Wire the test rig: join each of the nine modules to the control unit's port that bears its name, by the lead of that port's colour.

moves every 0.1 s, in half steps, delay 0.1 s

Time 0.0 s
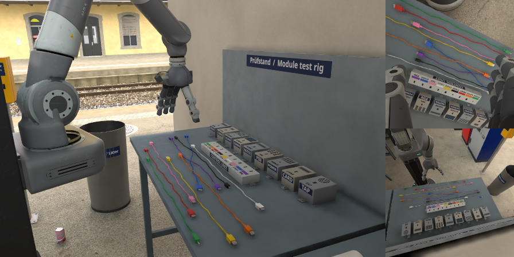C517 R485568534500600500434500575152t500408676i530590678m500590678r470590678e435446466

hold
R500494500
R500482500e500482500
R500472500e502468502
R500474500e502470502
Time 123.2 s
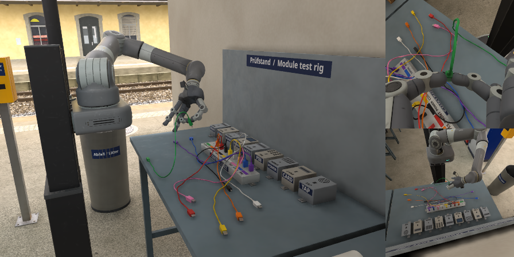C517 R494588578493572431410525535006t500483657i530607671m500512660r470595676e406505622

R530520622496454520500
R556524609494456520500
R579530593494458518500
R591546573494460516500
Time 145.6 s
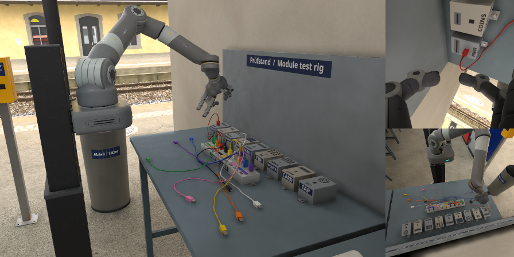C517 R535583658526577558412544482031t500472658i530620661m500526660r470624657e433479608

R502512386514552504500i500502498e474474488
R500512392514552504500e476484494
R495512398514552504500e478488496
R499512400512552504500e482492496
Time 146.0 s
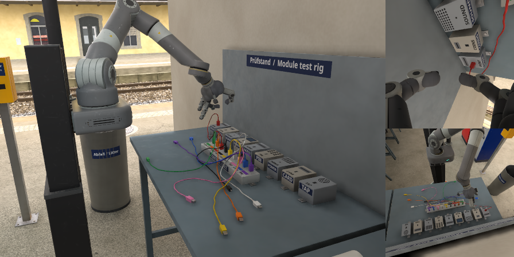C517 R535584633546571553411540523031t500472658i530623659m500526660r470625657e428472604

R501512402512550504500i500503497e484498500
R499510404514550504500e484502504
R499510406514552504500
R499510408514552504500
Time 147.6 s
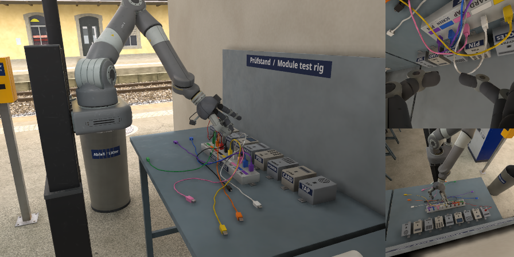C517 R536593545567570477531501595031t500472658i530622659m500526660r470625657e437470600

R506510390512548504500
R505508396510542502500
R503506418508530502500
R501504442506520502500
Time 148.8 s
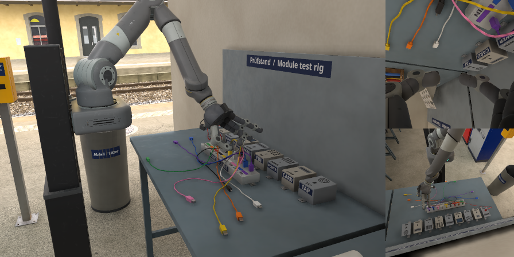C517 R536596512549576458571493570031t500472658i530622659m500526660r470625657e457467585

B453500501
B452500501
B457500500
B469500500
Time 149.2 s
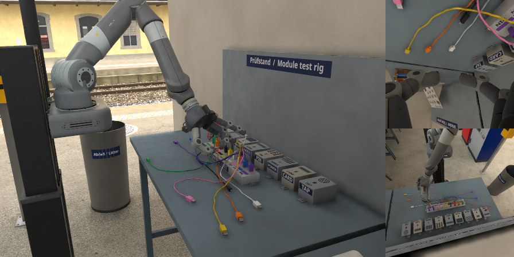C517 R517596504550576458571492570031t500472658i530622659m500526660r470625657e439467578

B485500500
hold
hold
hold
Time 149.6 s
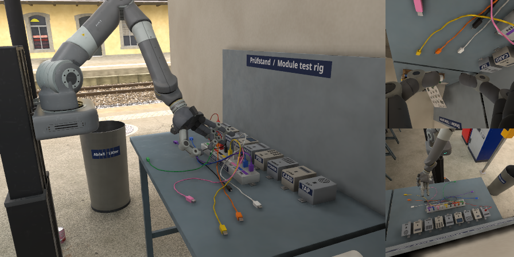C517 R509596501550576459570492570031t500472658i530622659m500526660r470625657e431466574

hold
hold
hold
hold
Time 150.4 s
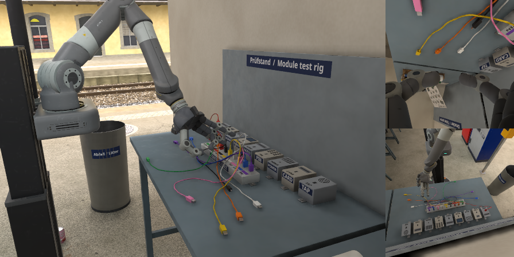C517 R509595501550576458571492570030t500472658i530622659m500526660r470625657e431466574

R448552487t500506498i500501499m500491496r500498502
R452578489t500500501i500503497m500502502r500501499
R460592491r500504496
R462590491r500503497
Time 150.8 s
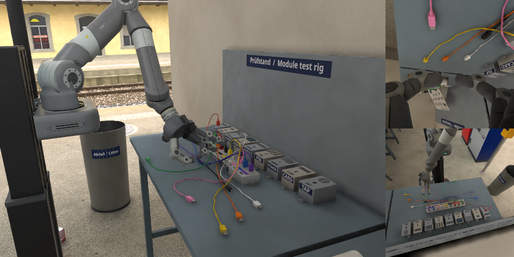C517 R500605499550576458571492570019t500476657i530623658m500519658r470622660e435473579

R466578492r500503497
R470558492r500504496
R476538494
R486518496
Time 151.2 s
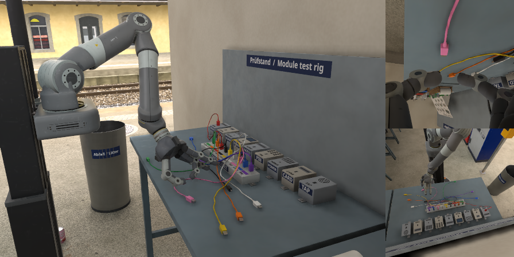C517 R492622497550576458571492570025t500475658i530625657m500523660r470622660e444491585

hold
R500500500
hold
hold
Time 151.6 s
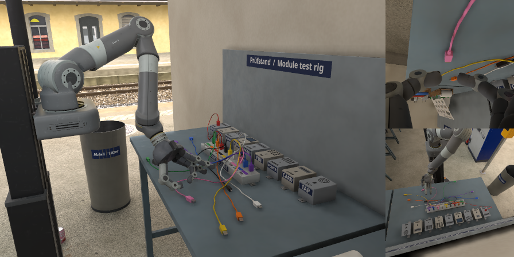C517 R490625497550576458571492570025t500474658i530625657m500523660r470622660e445494585

hold
hold
R500500502
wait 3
R508528492500504500500
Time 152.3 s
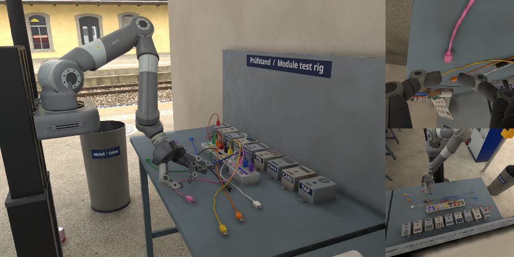C517 R490625497550576458571492570025t500474658i530625657m500523660r470622660e445494585

R516556484500508500500
R514554486
R506538494
R500524498
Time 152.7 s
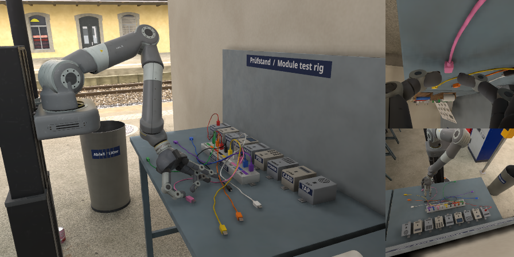C517 R493634495548576456573493568025t500474658i530625657m500523660r470622660e450503585

R498518500
R500516500
R500514502500500502500
R502514504i500498502
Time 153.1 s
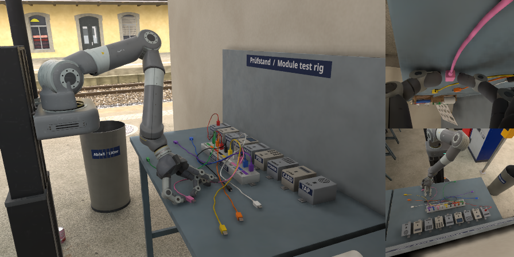C517 R493637494549576457573491567024t500475657i530627655m500523660r470622660e451507585

Rt500499502i500497503
Ri500496504
Rt500498503i500495504
Rt500502503i500496503m500496500r500503497
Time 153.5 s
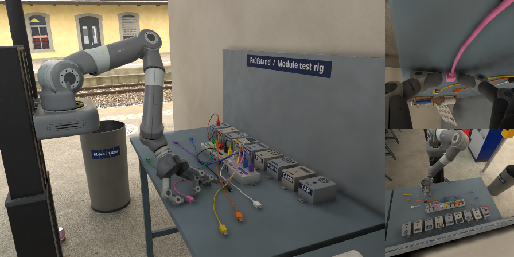C517 R493637494548576457573491567023t500476656i530627654m500523660r470622660e452507584

Rt500503502i500497502m500495500
Ri500498502m500495500
Rt500503502m500495500
Rm500495500
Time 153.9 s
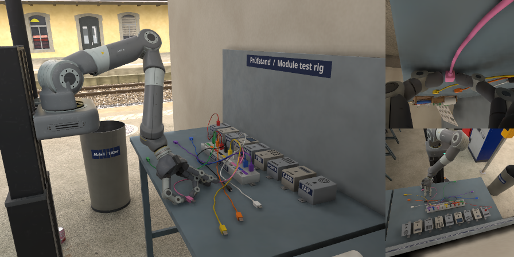C517 R492637494548576457574492567018t500478656i530628654m500519660r470621660e452506584

Rm500495500
Rt500498501m500499499
Rt500506497i500494506m500487492r500502498
Rt500514493i500493506m500476483r500498501
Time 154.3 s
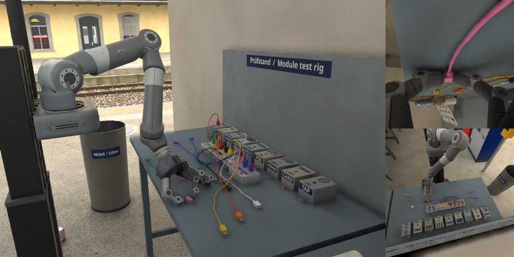C517 R492637494548576457574492567013t500478656i530628654m500515660r470621660e452506584

Rt500520489i500493506m500469476r500495504
R502510504t500519490i500493506m500471478r500493505
R502498504t500520490i500493506m500469478r500495504
R502482502i500493506r500497502
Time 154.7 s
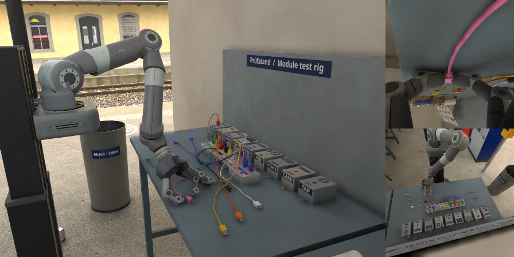C517 R493637494549576458574491567010t500480655i530626655m500513658r470613667e452506584

R500456500i500493506r500499500
R500442500t500518490i500492506m500470478
R500460500t500515492i500492506m500474482r500499500
Rt500512494i500492506m500478486r500499500
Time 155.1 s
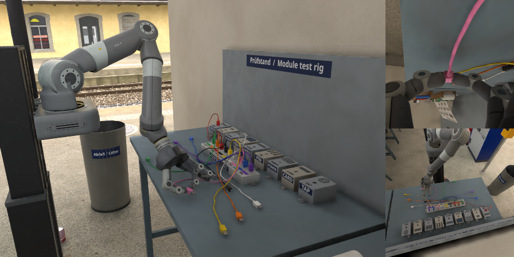C517 R493628495548576457573492568009t500481656i530617663m500513659r470603673e449498583

Rt500508496i500492505m500483490r500502499
R500500500t500508497i500492505m500484491r500505497
R500496500i500492505r500507495
R510482504i500492505r500506496
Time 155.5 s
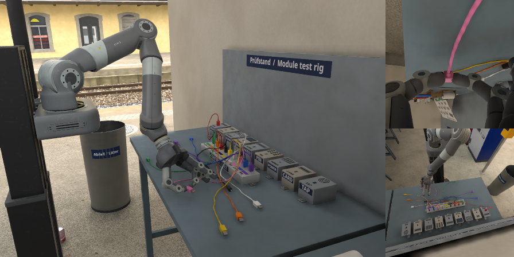C517 R493628495548576457573492568010t500480656i530607670m500513659r470602674e448496583

R524466510t500509496i500492504
R536448517i500492504
R542436519
R538440517i500496502
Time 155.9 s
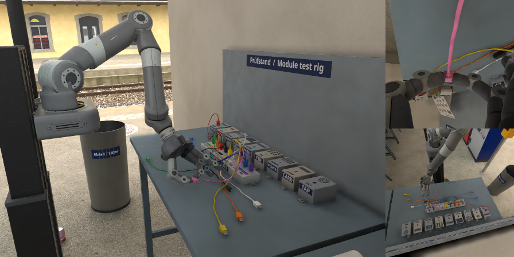C517 R499618497548576457573492568010t500480657i530598675m500513659r470603673e444488582

R532454512
R518474506
hold
hold
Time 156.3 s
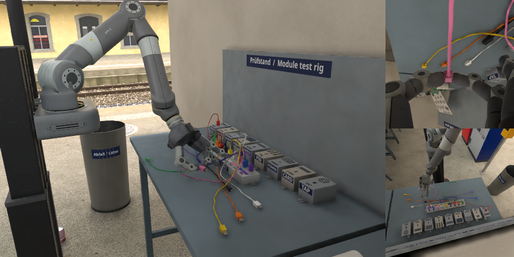C517 R504610500548576457573492567010t500480657i530595676m500513659r470603673e439478579

hold
hold
B501500500
B510500500
B524500500
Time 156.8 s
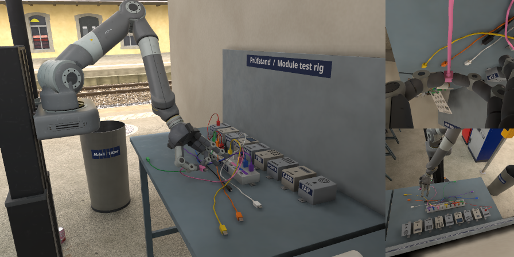C517 R504610500548576457573492568010t500480657i530595676m500513659r470603673e439478580

B536500500
B539500499
B531500499
B516500500
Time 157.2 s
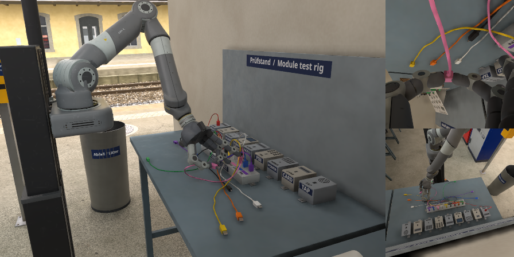C517 R515610504548576457573492568010t500480657i530595676m500513659r470603673e452478585

hold
hold
hold
hold
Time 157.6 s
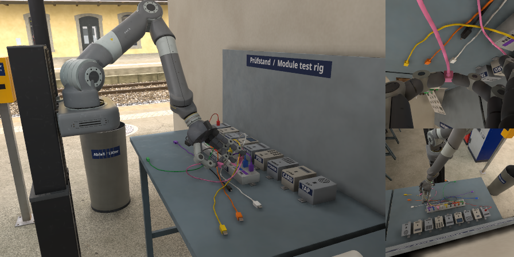C517 R520610506548576456573492567010t500480657i530595676m500513659r470603673e455478586

hold
hold
R500500500
hold
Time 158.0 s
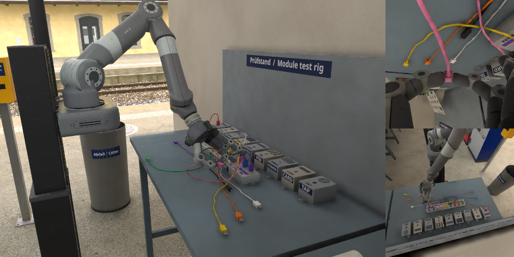C517 R520610506548576457573492567010t500480657i530595676m500513659r470603673e455478586

hold
R506486500498490502500
R516472502496476506500
R522462502494464510500t500510495m500483490
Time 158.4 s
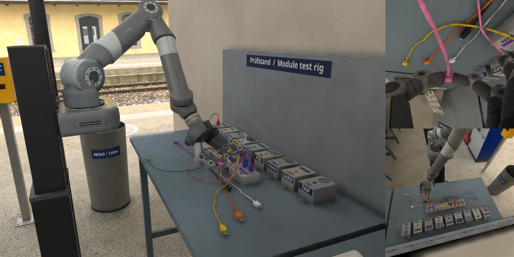C517 R521609506549576457571493570010t500480657i530595676m500513659r470603673e455477586

R528454500492456512500t500512494m500480488
R534452500488452512500t500514492m500477485
R538456499484450512500t500516491m500474482
R542462499482450512500t500518489m500471479
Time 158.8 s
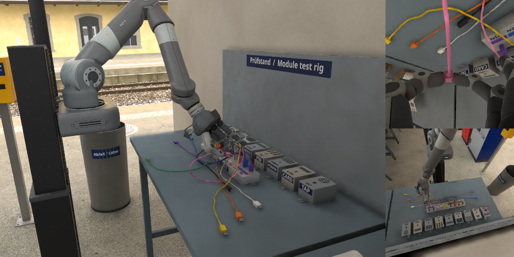C517 R528600507554578469546504589009t500480656i530595676m500513659r470603673e454466575

R546464497482450510500t500520488m500469476
R546470493480450510500
R546474493476452510500
R548476493474454510500
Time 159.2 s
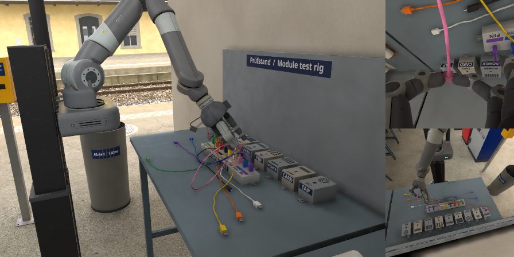C517 R536593507557579478512519597009t500481656i530595676m500513659r470603673e455459564

R548480493472454510500
R548484493470456510500
R550486493466458512500
R550488493464460513500e516516504
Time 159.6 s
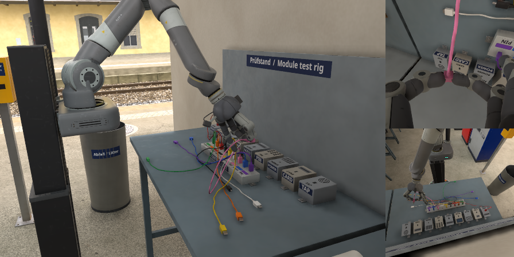C517 R547588505558580482475538589009t500481656i530595676m500513659r470603673e457459560

R550488491464464513500e518518504
R548490493466468514500e518524518
R542494495468472514500e519544546
R542496495466474516500e521566570
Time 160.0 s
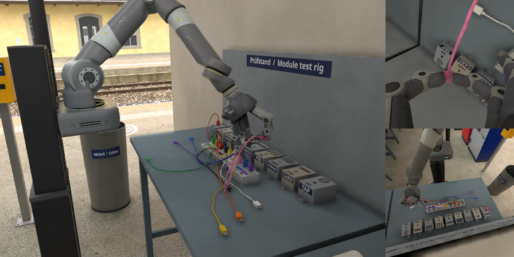C517 R559585502555580476444556561009t500481656i530595676m500513659r470603673e461463562

R548496495462474517500e523584576
R552498493460472521500
R552502489458474525500
R552504489458476527500
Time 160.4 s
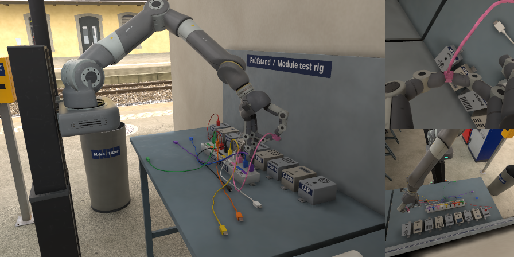C517 R569584501549580465425559530009t500481656i530595676m500513659r470603673e467480577

R554508491460476529500
R554510489462478531500
R554512487462480531500
R556518489462480533500
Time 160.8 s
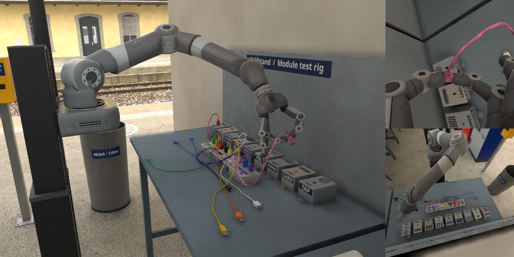C517 R581586498538577449410543499009t500481656i530595676m500513659r470603673e474504583

R556524489463480537500
R556532487469482536500
R552542487474484532500
R546552489478486528500
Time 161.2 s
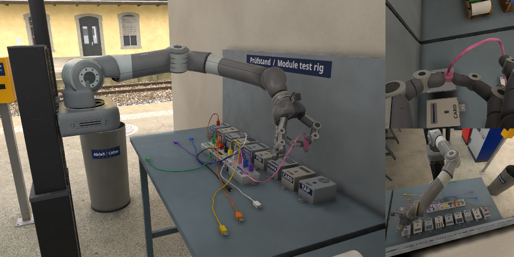C517 R593591495525570433404513477009t500481656i530595676m500513659r470603673e484523575

R534574494488492516500
R524592496498496504500
R512582498
R504556500
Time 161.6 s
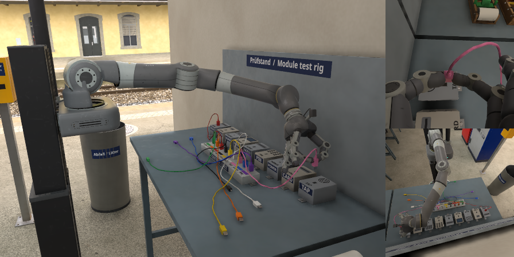C517 R600604492519566427404496471009t500481656i530595676m500513659r470603673e492539560

R502528504
Rt500517490i500498501m500472480r500503498
Rt500513493i500493503m500476485r500501499
Rt500510495i500492503m500481489
